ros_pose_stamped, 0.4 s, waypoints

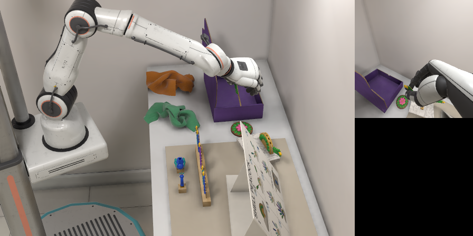R 666 -196 308, 11 46 -88, 98 -20 2, 16, tips 30 53 177, 31 78 176, 6 102 178, -17 103 172, -39 106 155. Base. Camera -169 -1510 1440, 32 70 -64, 90 -44 -3
pose: {position: {x: 0.6665, y: -0.1956, z: 0.3080}, orientation: {x: -0.748, y: -0.617, z: -0.197, w: 0.147}}
gripper: {position: 0.0156}
thumb: {thumb_x: 0.0300, thumb_y: 0.0529, thumb_z: 0.1773}
index: {index_x: 0.0312, index_y: 0.0775, index_z: 0.1760}
middle: {middle_x: 0.0059, middle_y: 0.1020, middle_z: 0.1776}
ring: {ring_x: -0.0174, ring_y: 0.1029, ring_z: 0.1723}
little: {little_x: -0.0393, little_y: 0.1061, little_z: 0.1552}
base: {forward: 0.0000, left: 0.0000, turn_left: 0.000}

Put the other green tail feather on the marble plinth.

pose: {position: {x: 0.7534, y: -0.1605, z: 0.1711}, orientation: {x: -0.753, y: -0.646, z: -0.094, w: 0.076}}
gripper: {position: 0.0007}
thumb: {thumb_x: 0.0324, thumb_y: 0.0725, thumb_z: 0.1706}
index: {index_x: 0.0290, index_y: 0.0629, index_z: 0.1697}
little: {little_x: -0.0390, little_y: 0.1065, little_z: 0.1550}
base: {forward: -0.0001, left: -0.0001, turn_left: 0.000}
